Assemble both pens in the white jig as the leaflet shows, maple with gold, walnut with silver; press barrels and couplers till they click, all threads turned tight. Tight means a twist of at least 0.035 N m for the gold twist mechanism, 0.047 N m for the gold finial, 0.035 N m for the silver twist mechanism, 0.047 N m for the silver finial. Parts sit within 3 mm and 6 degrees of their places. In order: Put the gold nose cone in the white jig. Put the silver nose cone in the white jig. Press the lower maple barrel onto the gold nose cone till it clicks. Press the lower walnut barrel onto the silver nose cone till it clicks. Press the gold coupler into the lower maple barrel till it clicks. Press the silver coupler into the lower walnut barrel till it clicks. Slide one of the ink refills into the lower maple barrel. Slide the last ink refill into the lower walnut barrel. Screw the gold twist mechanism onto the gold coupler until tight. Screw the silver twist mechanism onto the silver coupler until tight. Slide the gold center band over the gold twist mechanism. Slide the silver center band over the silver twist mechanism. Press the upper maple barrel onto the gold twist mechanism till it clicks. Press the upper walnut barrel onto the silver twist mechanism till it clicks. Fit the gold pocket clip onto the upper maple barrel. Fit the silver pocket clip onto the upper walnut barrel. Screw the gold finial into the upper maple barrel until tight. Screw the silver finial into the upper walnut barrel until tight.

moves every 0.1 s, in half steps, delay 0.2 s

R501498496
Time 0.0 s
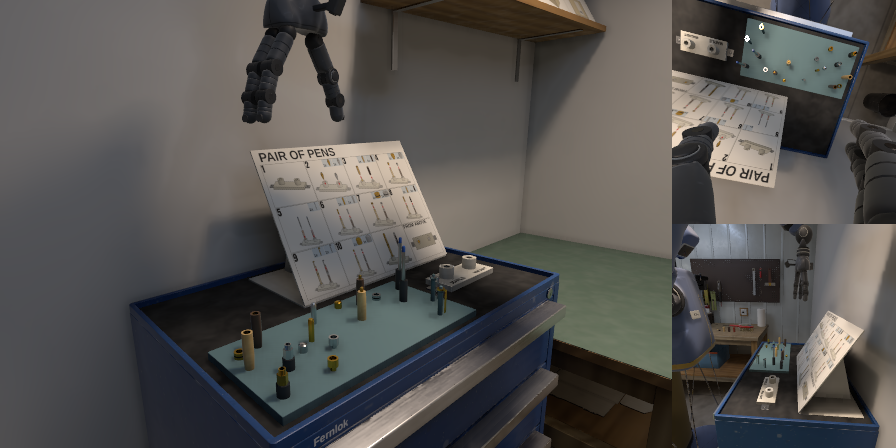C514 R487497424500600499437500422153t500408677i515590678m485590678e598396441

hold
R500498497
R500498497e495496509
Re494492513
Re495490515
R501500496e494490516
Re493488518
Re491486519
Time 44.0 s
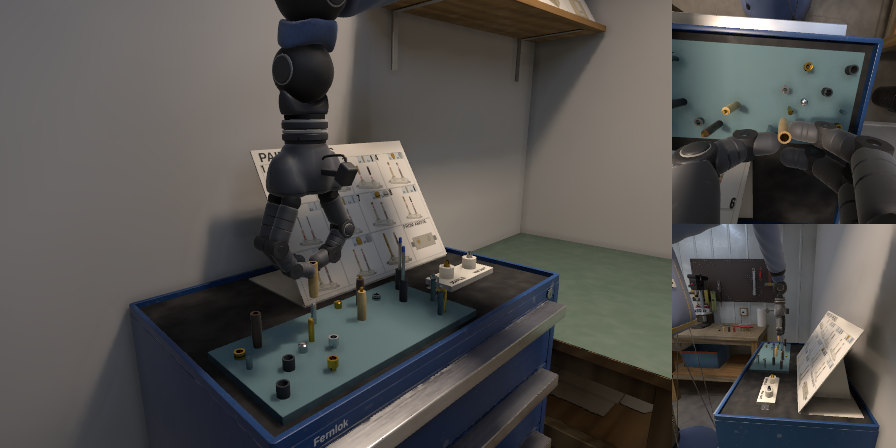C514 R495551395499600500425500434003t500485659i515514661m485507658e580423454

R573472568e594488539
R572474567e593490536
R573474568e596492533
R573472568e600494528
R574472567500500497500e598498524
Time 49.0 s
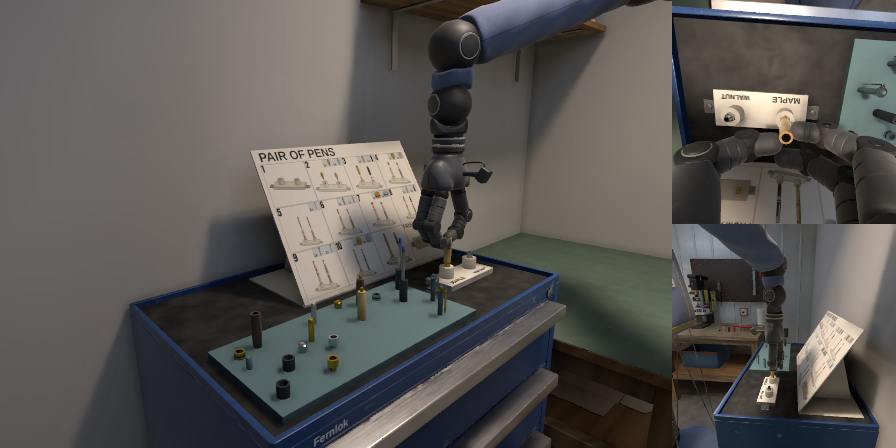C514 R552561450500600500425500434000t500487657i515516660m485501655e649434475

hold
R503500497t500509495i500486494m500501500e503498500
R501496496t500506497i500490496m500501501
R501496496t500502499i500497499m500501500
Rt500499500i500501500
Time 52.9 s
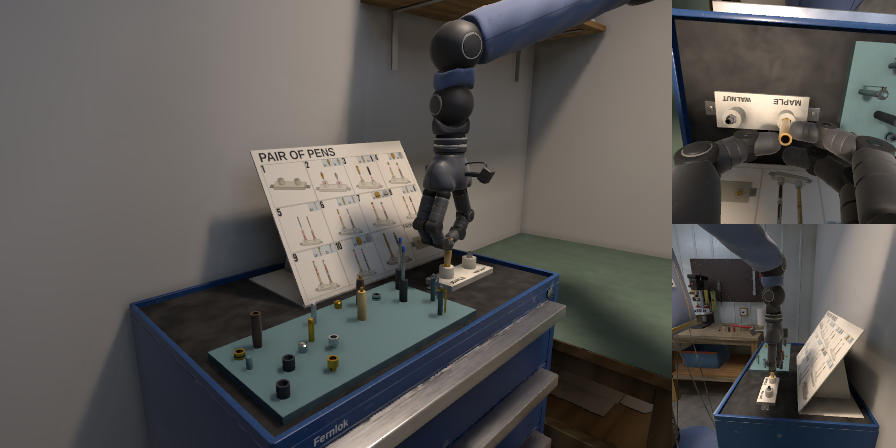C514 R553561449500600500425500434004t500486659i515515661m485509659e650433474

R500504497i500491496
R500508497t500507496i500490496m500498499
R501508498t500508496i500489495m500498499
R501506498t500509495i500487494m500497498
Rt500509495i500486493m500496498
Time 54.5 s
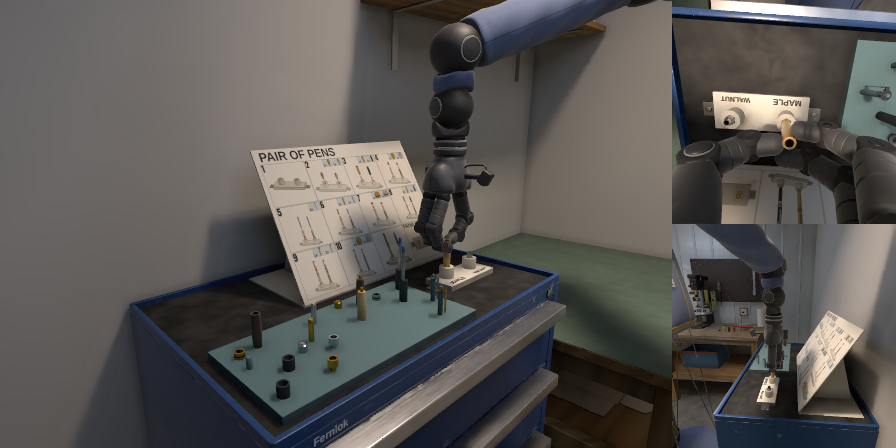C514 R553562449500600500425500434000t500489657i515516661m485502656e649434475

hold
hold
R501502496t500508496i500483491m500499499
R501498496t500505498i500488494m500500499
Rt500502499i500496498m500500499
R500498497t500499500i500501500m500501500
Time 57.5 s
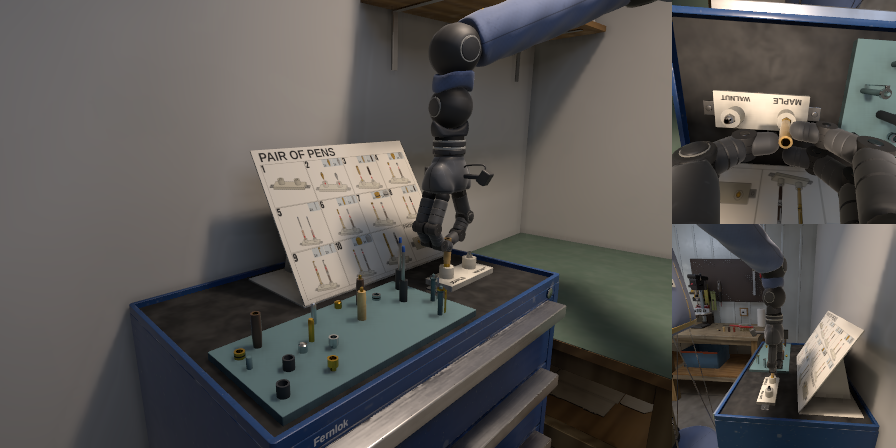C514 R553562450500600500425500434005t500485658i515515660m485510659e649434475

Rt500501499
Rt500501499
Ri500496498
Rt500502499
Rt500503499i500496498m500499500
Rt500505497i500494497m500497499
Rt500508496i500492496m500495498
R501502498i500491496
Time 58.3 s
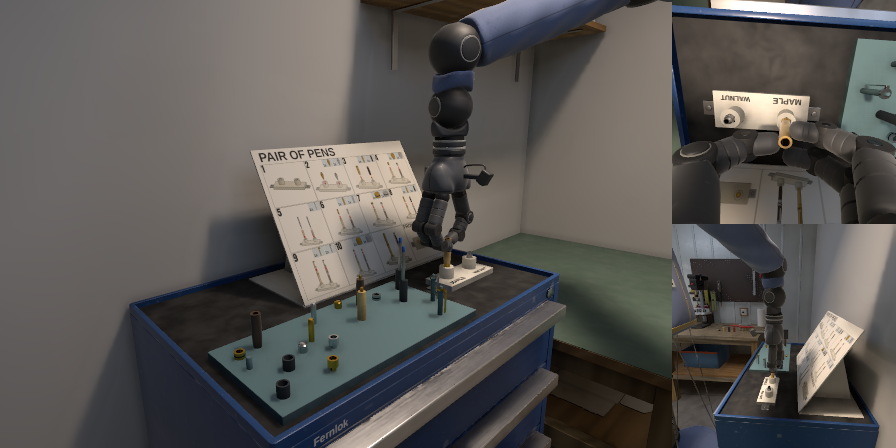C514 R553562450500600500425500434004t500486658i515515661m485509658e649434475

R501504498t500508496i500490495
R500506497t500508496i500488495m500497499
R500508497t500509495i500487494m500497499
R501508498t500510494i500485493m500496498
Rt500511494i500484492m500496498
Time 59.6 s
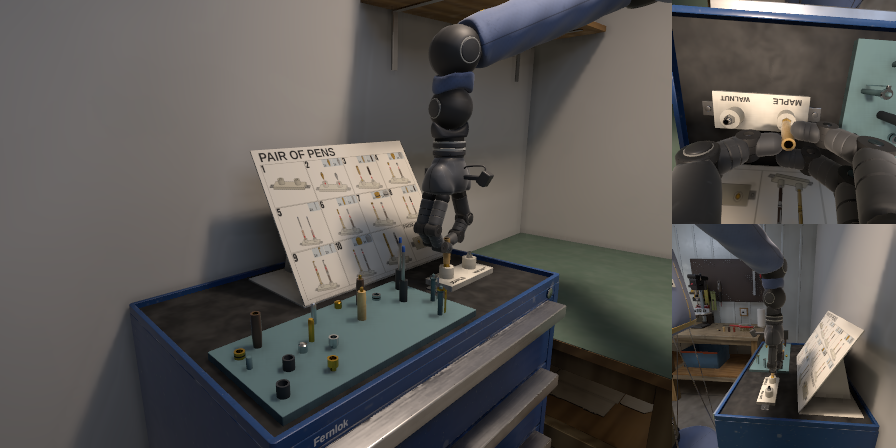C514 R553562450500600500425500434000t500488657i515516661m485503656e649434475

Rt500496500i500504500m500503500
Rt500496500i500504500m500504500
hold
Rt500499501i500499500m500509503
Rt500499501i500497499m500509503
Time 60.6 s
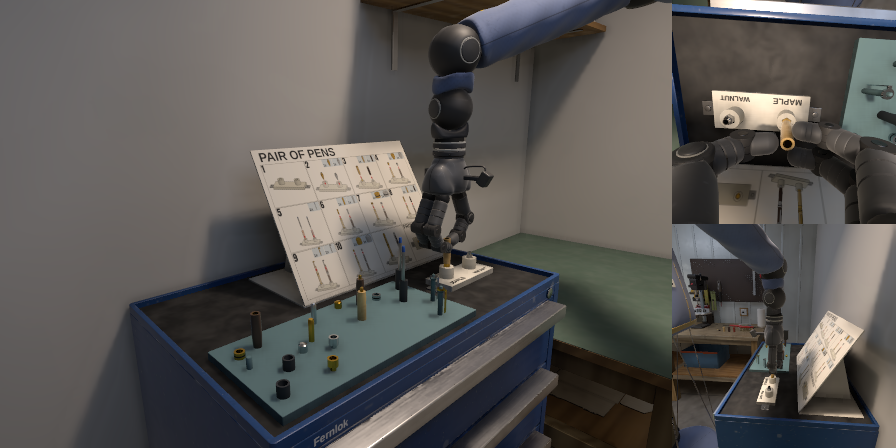C514 R553563450500600500425500434012t500482658i515517660m485515659e649434475

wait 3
R498496499
Rt500504501i500496500m500496500
Rt500505501i500495500m500495500
R500498497i500495500m500495500
Rt500499500i500501500m500495500
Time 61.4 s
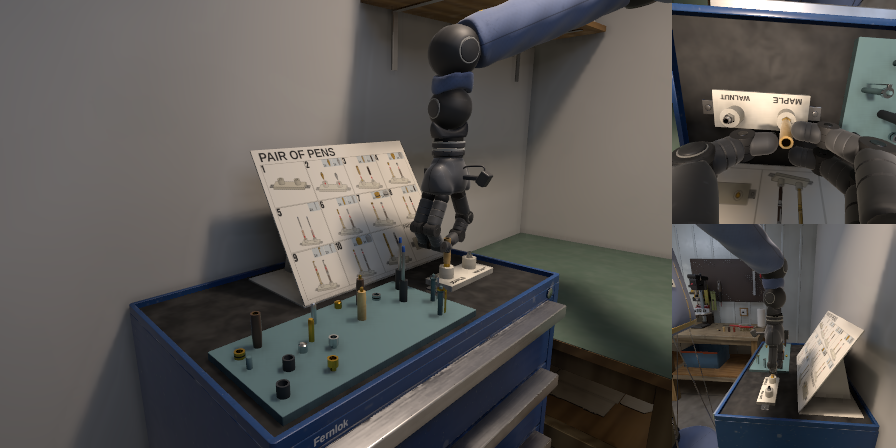C514 R552562450500600500425500434009t500484659i515516660m485515660e649434475

Rm500495500
Rt500501499i500498499m500500499
Rt500504498i500495498m500500499
Rm500500499
Rt500502499i500496499m500501500
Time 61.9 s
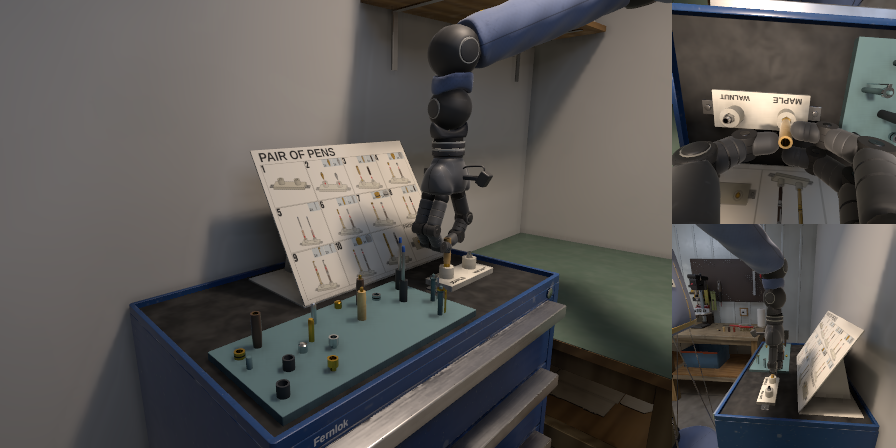C514 R552563450500600500425500434005t500485659i515516661m485509660e649434475

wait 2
Rt500503498i500495497m500499499
Rt500505497i500493497m500497499
R501500498t500506496i500493496m500496498
R501502498t500506497
R500504497t500507497i500491496
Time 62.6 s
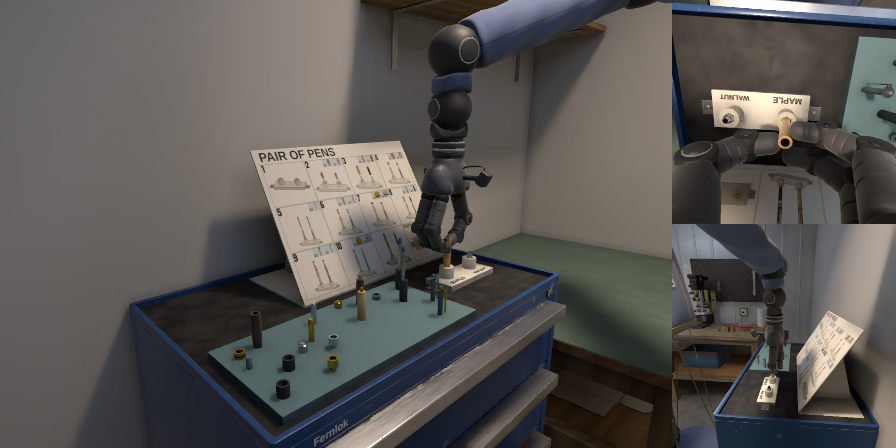C514 R552563450500600500425500434004t500486658i515515661m485509659e649434475

R500508497t500508496i500490496m500497499
Rt500509495i500489495m500497498
Rt500510495i500487494m500496498
Rt500511494i500486493m500496498
Rt500512493i500484492m500496498
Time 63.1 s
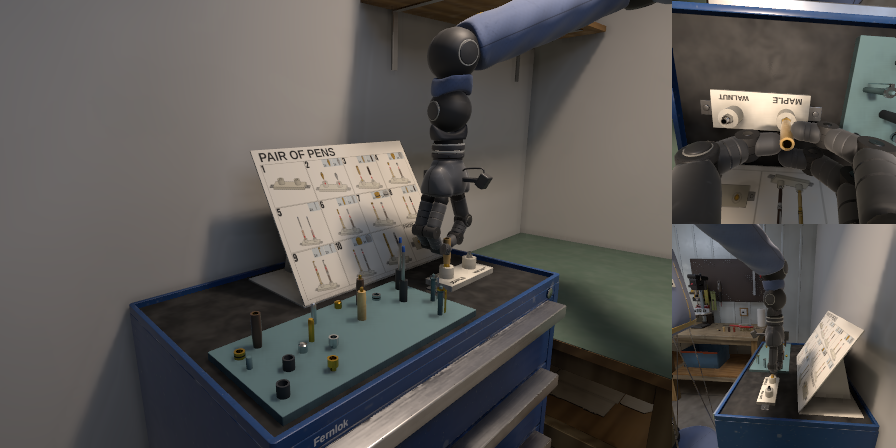C514 R552563450500600500425500434000t500487658i515516661m485504656e649435475

hold
Rt500510495i500486494m500499500
R500498497t500508496i500487495m500501501e504500501
R501496498t500504498i500493497e503496500
Rt500500499i500499500m500500499
R501498496t500498499i500501499m500501499
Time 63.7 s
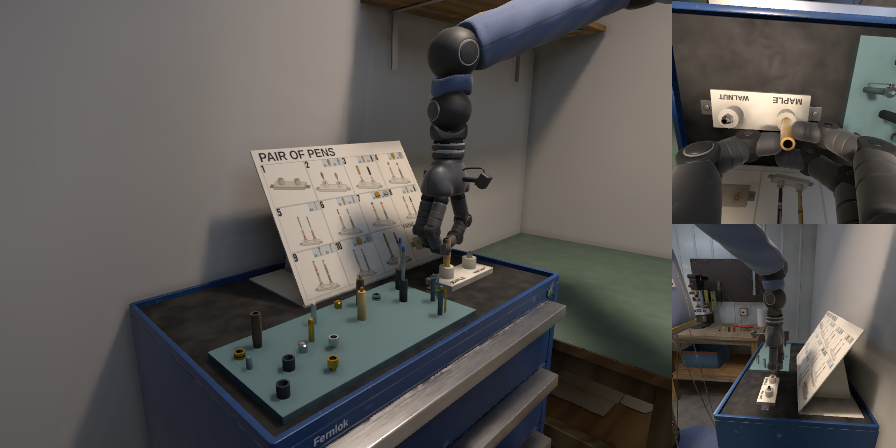C514 R552563450500600500425500434000t500488658i515517661m485502656e649435475

Rt500497499i500503499m500502499
Rt500496500i500505500m500504500
Ri500504500
Ri500501500m500508502
Rt500498500i500497499m500509503
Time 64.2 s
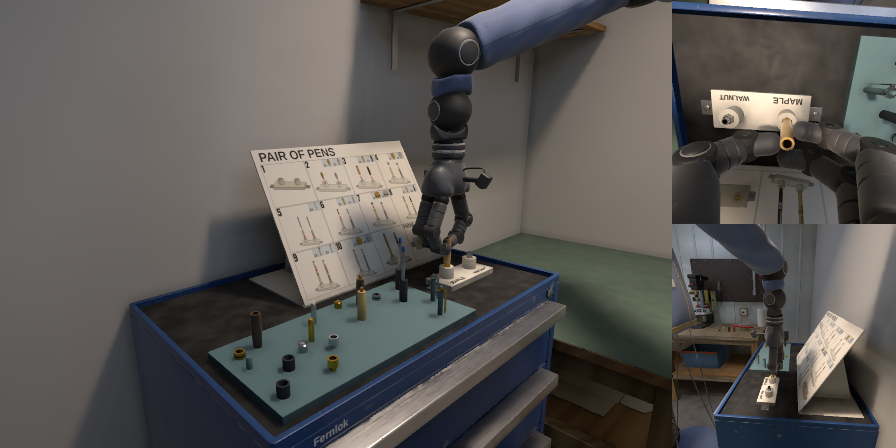C514 R553563450500600500425500434004t500485658i515519661m485504655e649434475

Rt500499501i500496500m500508504
Rt500499501m500506503
Ri500498500
hold
hold
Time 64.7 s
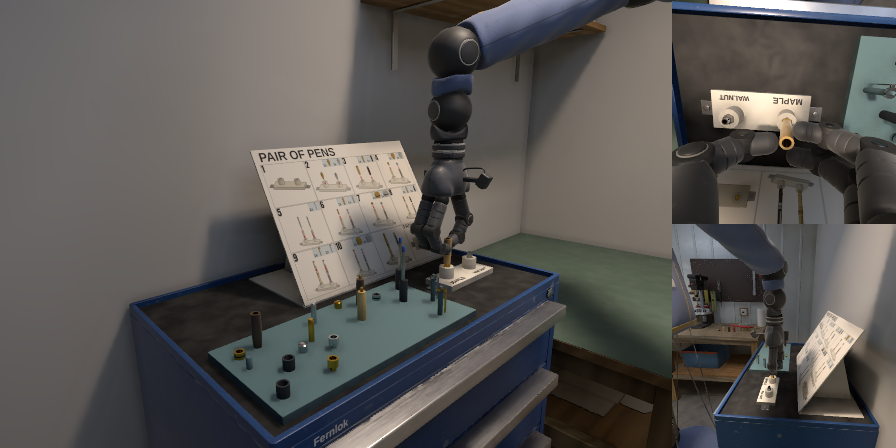C514 R553563450500600500425500434012t500482659i515518661m485515659e649434475

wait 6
R501496496
R502496494t500505500i500494500m500496501
hold
Rt500505500m500495500
Rt500499500i500499499m500494500
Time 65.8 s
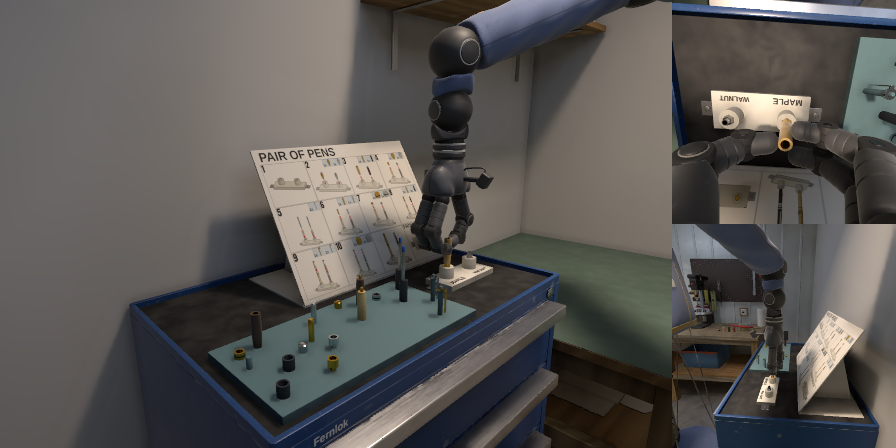C514 R553563450500600500425500434007t500485659i515515661m485514661e649434475

Rm500494499
Rt500501498i500497498m500500499
Rt500504498i500496498m500500499
Rt500505498i500495498m500500499
Rt500503499m500500499
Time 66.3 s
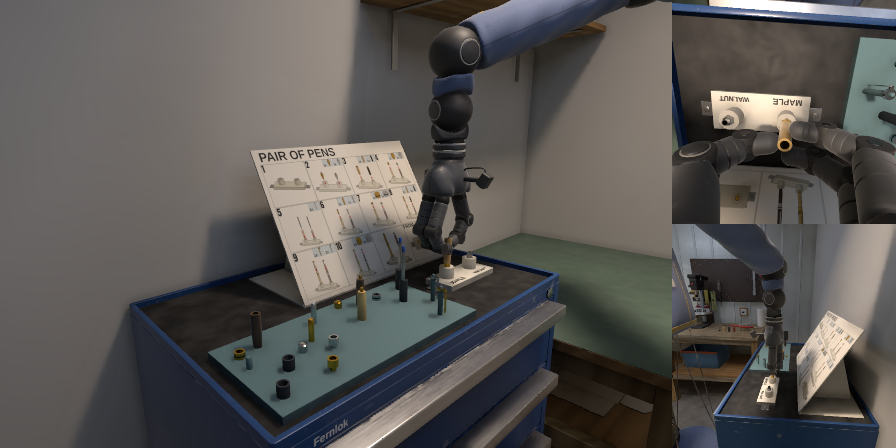C514 R553563450500600500425500434005t500485659i515515661m485509659e649434475

Rt500502499i500496498m500501500
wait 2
Rt500503498i500494497m500499499
R500498497t500505497i500492497m500497499
R500500497t500506496i500492496m500497498
R501504498t500506497m500497499
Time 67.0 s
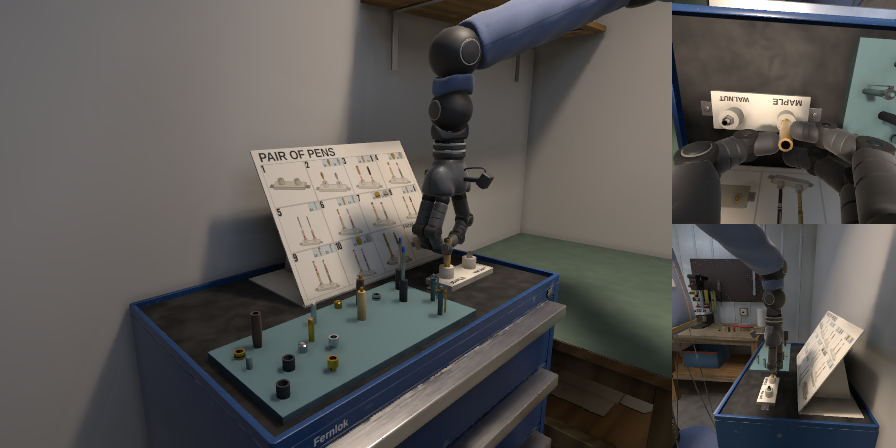C514 R553563450500600500425500434004t500486658i515515661m485509659e649434475

R501506498t500507497i500491496m500497499
R501508498t500508496i500489495m500497499
Rt500508495i500487494m500497498
Rt500509495i500486493m500496498
Rt500510494i500484492
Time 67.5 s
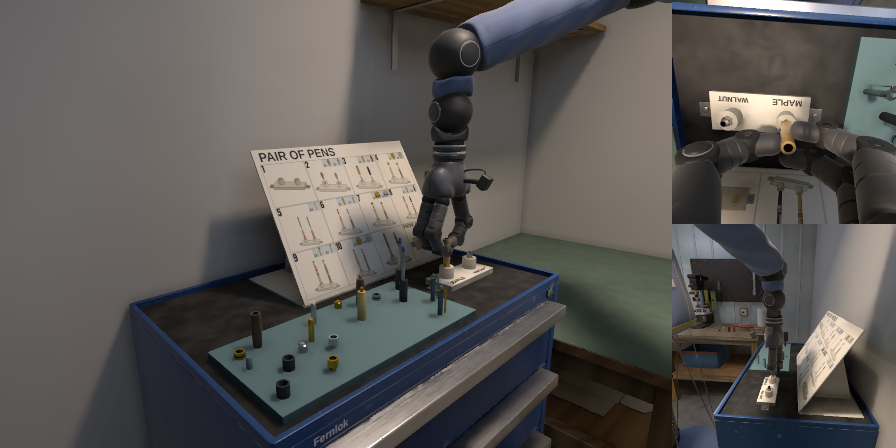C514 R553564450500600500425500434000t500488657i515516661m485505657e649435475

Rt500511494m500497498
hold
R500502497t500505497i500491496m500499499
R498498496t500499500i500499500m500501500
R497496495t500498500i500501500m500502501
Rt500497500i500503500m500504501
R498494496t500499500i500501500m500501500
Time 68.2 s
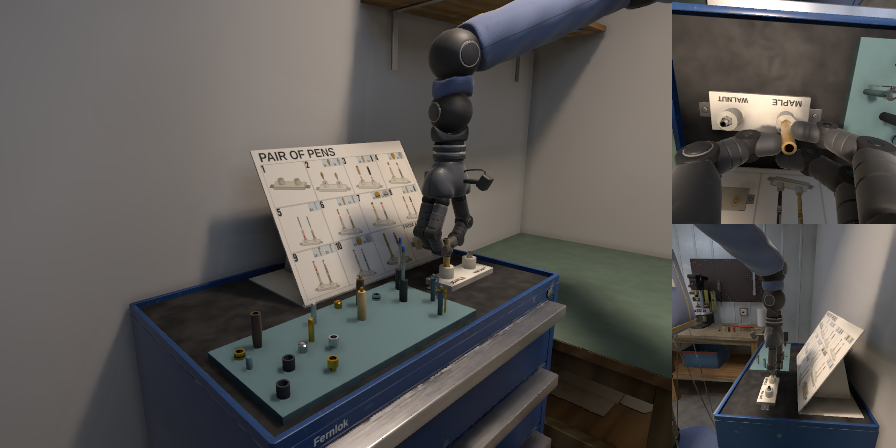C514 R553564450500600500425500434000t500487657i515516661m485503655e648435475

R500490497t500499500i500502500m500502500
R501484496t500495501i500503500m500510502
R501480496i500501499m500512503
R500478497m500511503
R500478497m500506502
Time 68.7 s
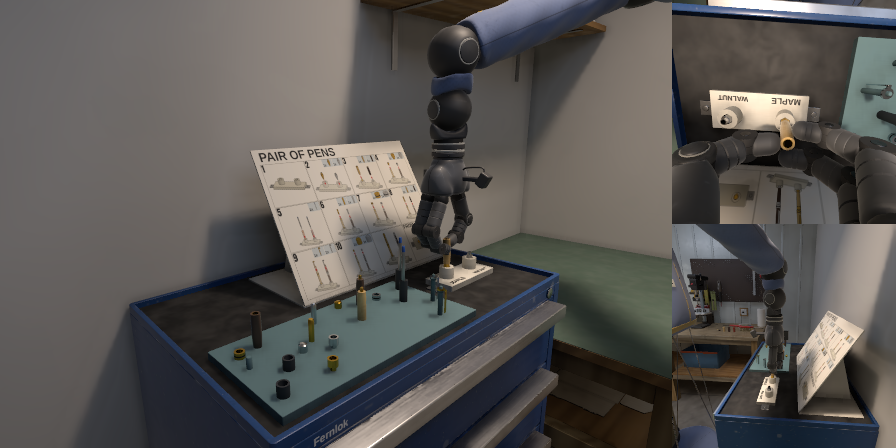C514 R552562449500600500425500434009t500483657i515519661m485509657e649433475

R500478497
R500478497m500502501
R501480496
R500482494e504492498
R498488496e501492498
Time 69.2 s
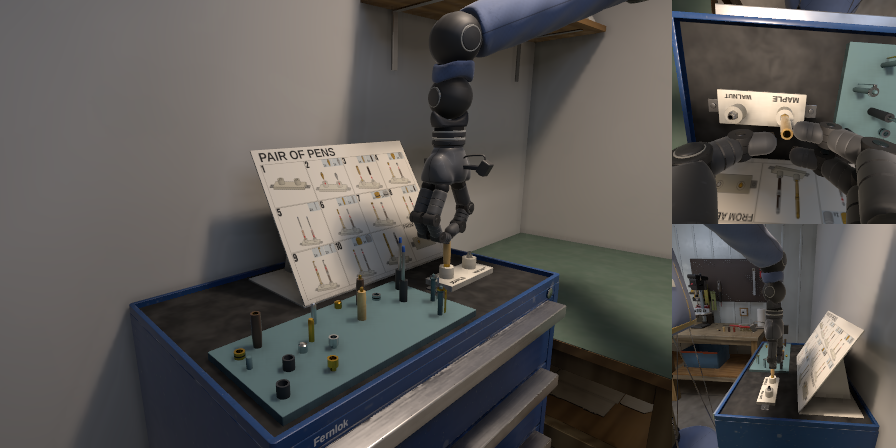C514 R552557449500600500425500434016t500480658i515519660m485517659e650432474

hold
hold
hold
R498500496t500504501i500495500m500496501
Rt500505501
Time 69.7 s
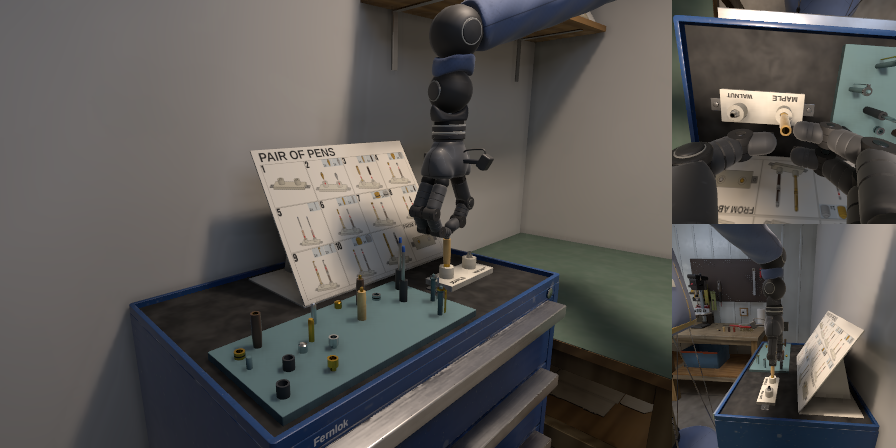C514 R552555449500600500425500434016t500480658i515519660m485518660e650430474

R498498496t500505500i500495499m500495500
Rt500504500i500494500m500494500
Rt500504500i500495500m500494500
Ri500495500m500495500
Rt500504500i500495500m500495500
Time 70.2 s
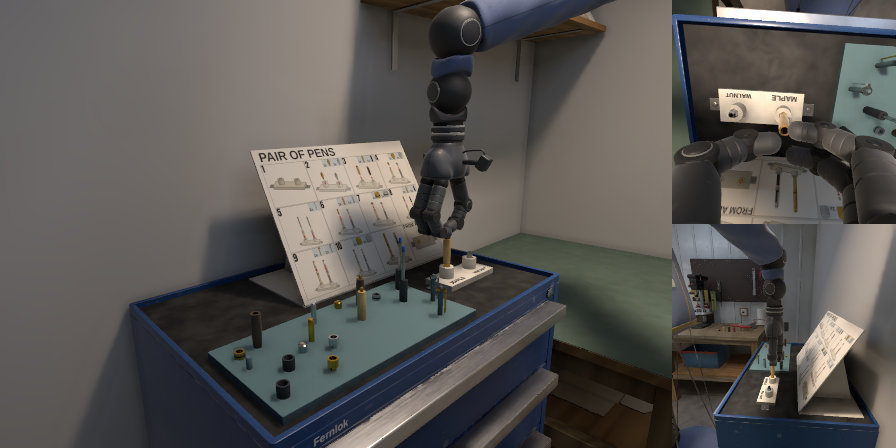C514 R552555449500600500425500434003t500487659i515512660m485511661e649430474

Rt500504500
Rt500503498i500497499m500497499
Rt500507495i500494496m500493496
Rt500511492i500490494m500490494
Rt500512492i500489494m500489494
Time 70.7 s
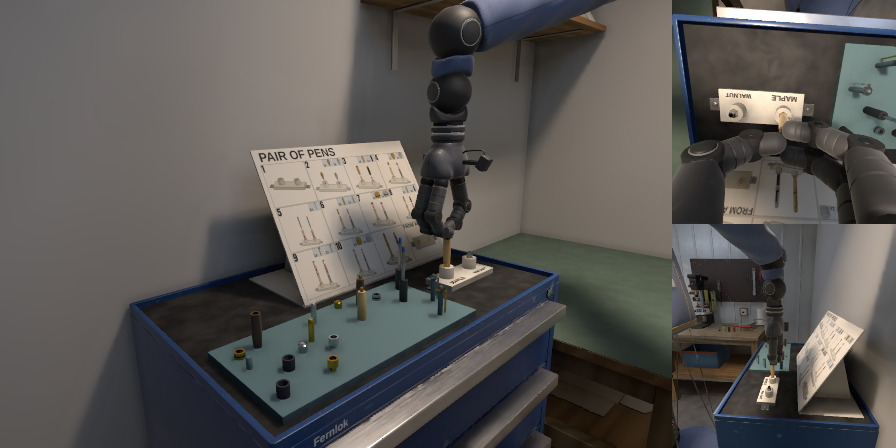C514 R552555449500600500425500434000t500492658i515506659m485506660e649430474

Rt500507496i500494497m500494497
Rt500502500i500499500m500499500
Rt500498501i500502501m500502501
Rt500497502i500503502m500503501
Rt500498501i500502501
Ri500501500m500501500
Rt500501500
Rt500504498i500497498m500497498
R500498497t500509495i500492496m500492496
R500502497t500509495m500492496
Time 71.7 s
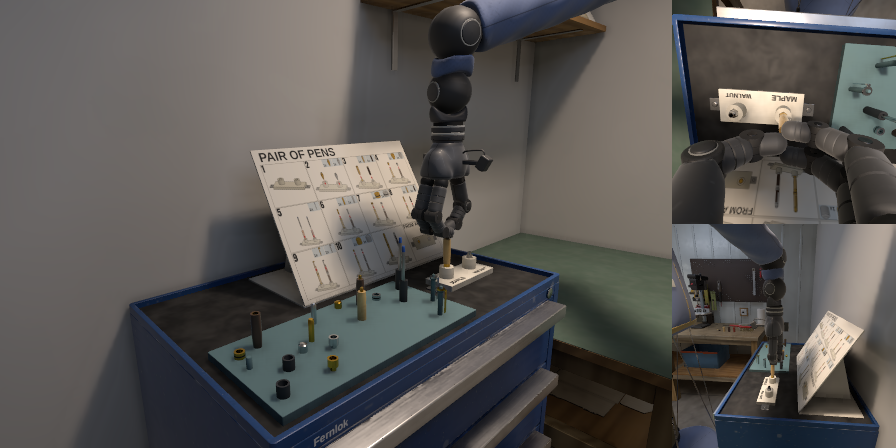C514 R552555449500600500425500434000t500492658i515506659m485506660e649430474

R500504497t500503499i500497499m500497499
R500504497t500499501i500501501m500501501
R501504496t500497501i500502501m500502501
R501504496
R503504497t500499500
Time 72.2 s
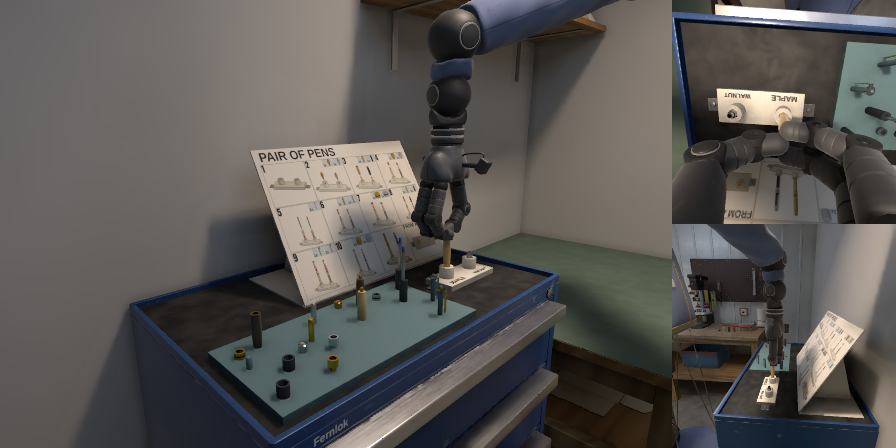C514 R552557449500600500425500434000t500493658i515505659m485506660e649431474

R501504498t500505497i500497498m500496497
R501506498t500511494i500492496m500491494
R501508498t500512493i500490495m500489494
R503510497m500491495
R503512497t500509495i500492497m500492496
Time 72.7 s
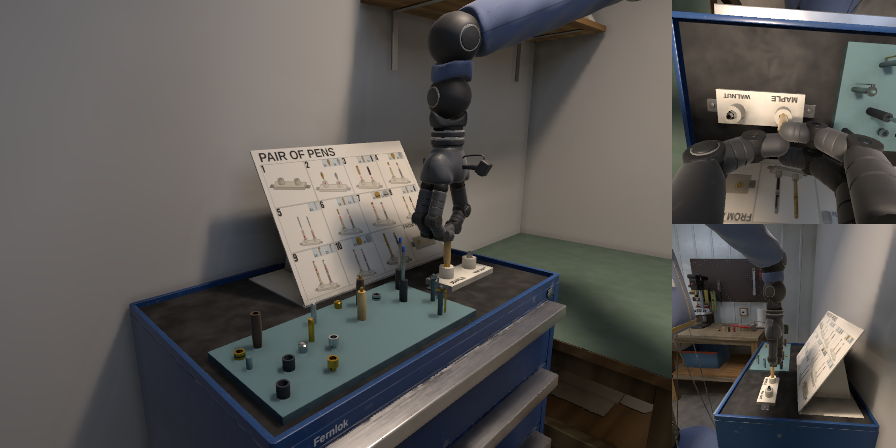C514 R552558449500600500425500434000t500495656i515504657m485504658e649431474

hold
hold
hold
R503514497
R503516497
Rt500509495m500492495
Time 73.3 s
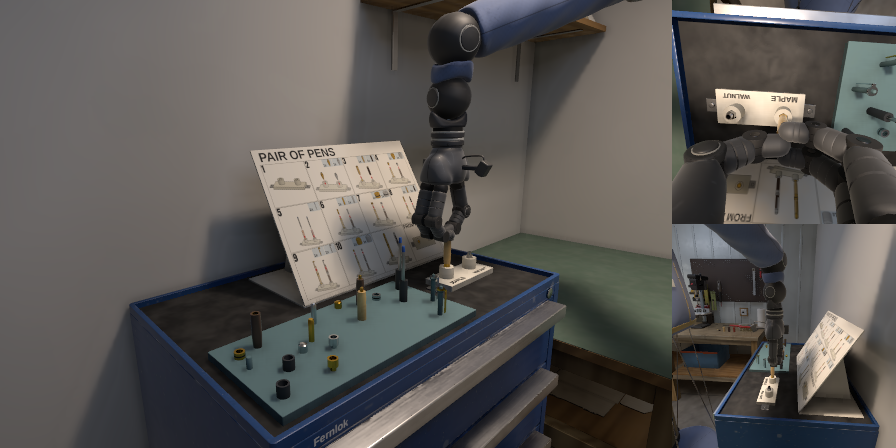C514 R552558449500600500425500434000t500495655i515504656m485504658e649432474

R504518498
hold
Ri500492498m500492496
Rt500509496
hold
R504516495
R504512495
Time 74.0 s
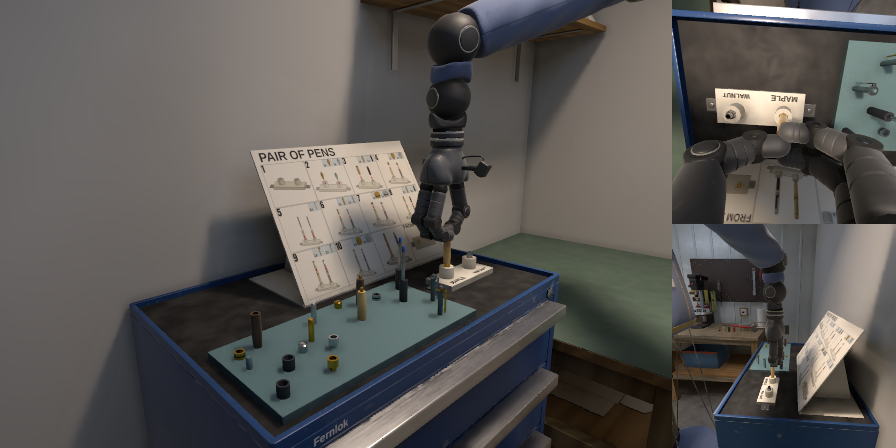C514 R552558449500600500425500434000t500495654i515504656m485503658e649432474

R505504497
R504496495
R503488497m500493496
R501474496t500502498i500499499m500499498
R497460492t500490502i500510501m500510500e507482495
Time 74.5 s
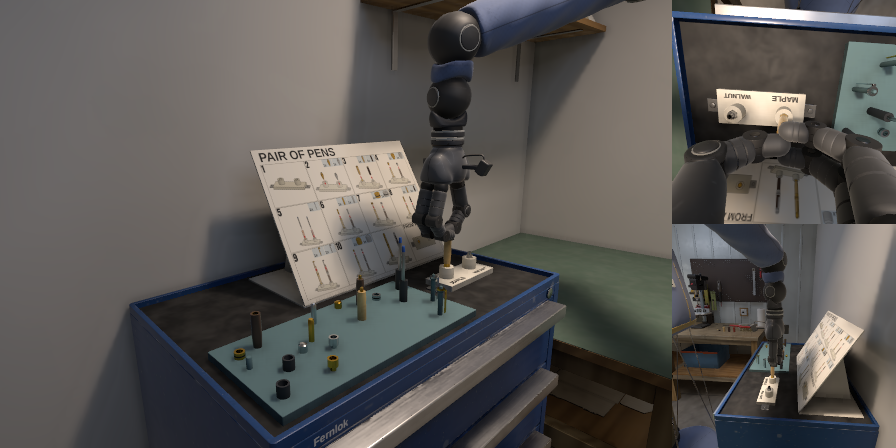C514 R552557450500600500425500434000t500495656i515504658m485504658e650432474

R484456481t500485502i500515502m500515501e491476495
R468460470t500484503i500515502m500515502e470476495
R444474454t500489502i500511502m500511502e439480495
R426488442e416486493
R420498436t500498500e407494491
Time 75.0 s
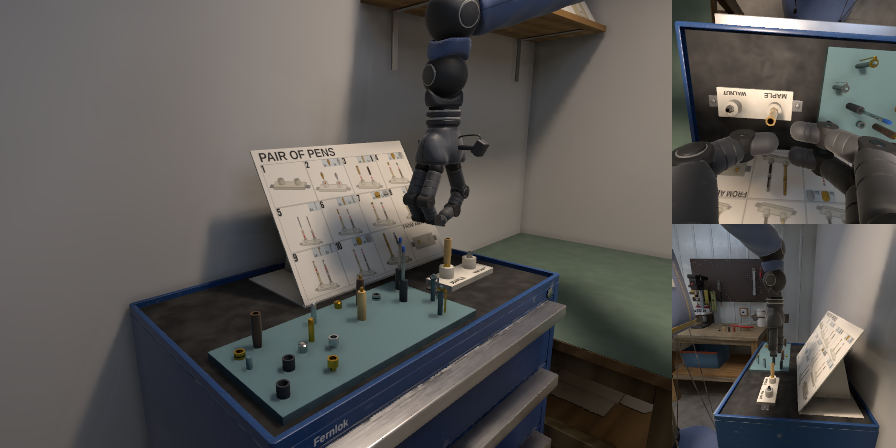C514 R547548445500600500425500434015t500480658i515517660m485518660e647426473

R420502434e405496487
R421504432e405500484
R420504431e405502481
R418506429e408502478
R418506432e410506475
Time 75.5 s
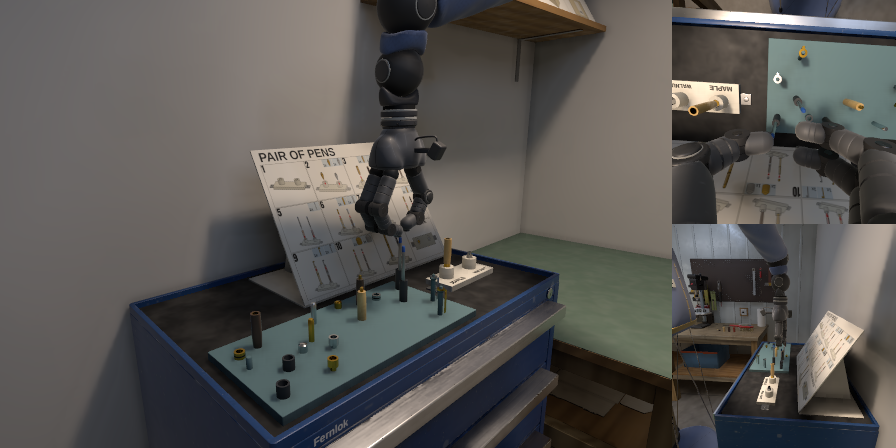C514 R522549426501600500425501434022t500477659i515521660m485521660e613423467

R417506434e407510470
R418506432e410512467
R420506431e412512464
R420504434500500503500e416512462
R420506434e417514458
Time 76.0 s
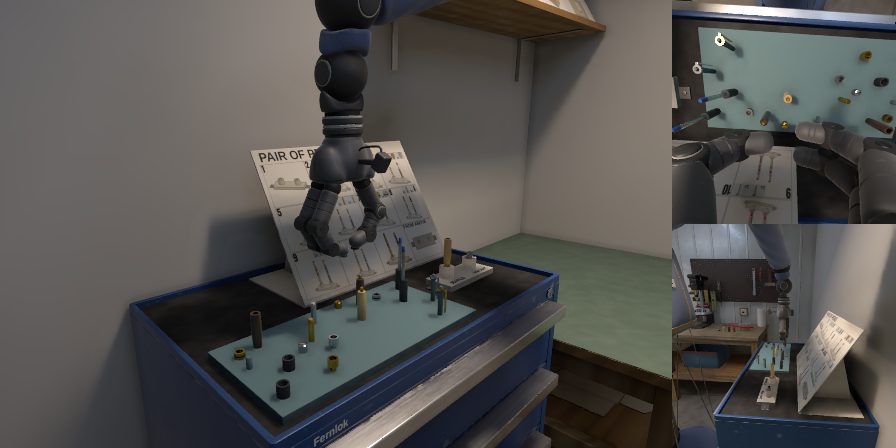C514 R499551407501600500425501434022t500477659i515521660m485521660e586424457

R423508433e419516454
R424510438e423520455
R431512443e430520456
R444518452e442524463
R458522463e457526473
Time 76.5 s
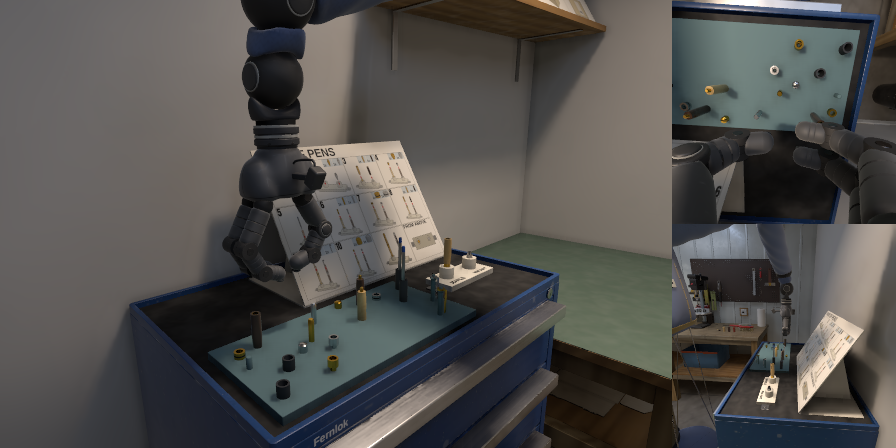C514 R478555390501600500425501434022t500477659i515521660m485521660e563427444

R474522475e470522482
R488522487
R495510493
hold
hold
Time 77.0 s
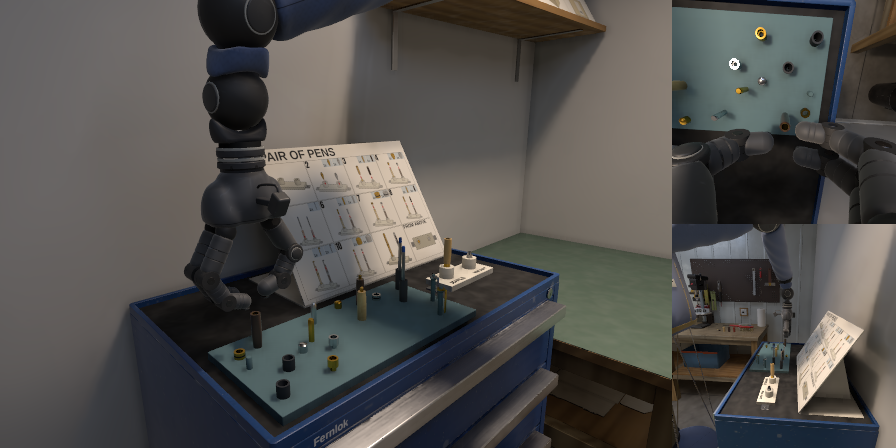C514 R471560385500600500425500434022t500477659i515521660m485521660e556431439

hold
R500508497
R500518497
R501524496
R501522496
